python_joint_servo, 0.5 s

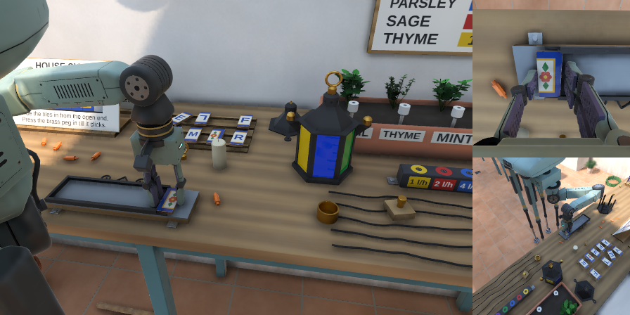R joints -47 93 74 142 75 97 87, 493 -119 36, 0 0 -100, 5 100 0, 40. Torso joints 618. Base. Camera -25 -342 482, 82 12 -55, 13 -99 -3
arm.servo_j([-0.818, 1.625, 1.288, 2.471, 1.316, 1.700, 1.518])
arm.gripper.move(0.040)
torso.move(0.618)
base.move(0.000, 0.000, 0.000)

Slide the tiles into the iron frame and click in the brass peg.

arm.servo_j([-0.958, 1.652, 1.285, 2.501, 1.293, 1.673, 1.626])
